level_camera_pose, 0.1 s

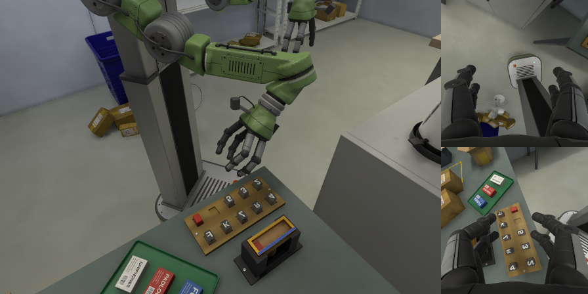R 4 463 432, -59 72 -37, -30 23 93, 60, tips 18 -38 147, 18 38 147, -18 38 147, -18 -38 147. L 240 367 835, 2 100 -8, -57 -6 -82, 126, tips 18 74 147, 18 -74 147, -18 -74 147, -18 74 147. Base. Camera 1416, -3 69 72, 100 5 0
R501616358441572463470523593060t500500500i500500500m500500500r500500500 L560592459502600492443494418126t500500500i500500500m500500500r500500500 B500500500

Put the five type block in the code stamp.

R500618356438568461459514590060
